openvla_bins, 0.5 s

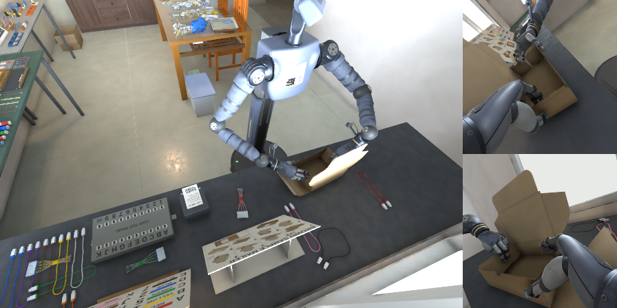R 380 75 1131, 85 1 53, 45 50 -73, 90, tips 15 -9 124, 21 95 126, 5 96 126, -8 96 121, -28 92 108. L 592 36 1190, -5 62 79, 89 -33 32, 20, tips 16 -33 122, 24 -68 125, 6 -68 124, -10 -41 61, -22 -40 56. Base. Camera 1012, 2 -60 -80

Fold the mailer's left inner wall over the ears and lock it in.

129 127 124 123 129 127 235 128 128 128 128 128 128 128 128 128 128 128 128 128 128 128 126 127 122 126 127 129 12 128 126 128 128 128 128 128 128 128 128 128 129 128 128 128 128 128 128
